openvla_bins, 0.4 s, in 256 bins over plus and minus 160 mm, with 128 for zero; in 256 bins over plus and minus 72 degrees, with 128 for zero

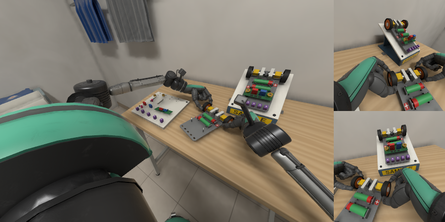R 260 44 485, -24 18 95, 86 -41 30, 29, tips 15 16 124, 15 76 125, 6 43 65, -10 41 58, -21 41 53. L 193 -30 583, 46 89 -6, -86 42 -30, 30, tips 14 -15 124, 14 -74 125, 7 -45 63, -10 -43 56, -22 -42 51. Base. Head 52 33. Camera 1258, -14 -76 -63

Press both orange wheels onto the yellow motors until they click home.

128 128 128 128 128 128 88 126 105 132 125 150 133 128 128 129 128 127 129 128 128 128 128 128 128 128 128 128 92 126 152 132 125 105 133 128 128 128 128 128 128 128 128 128 128 128 128 128 128
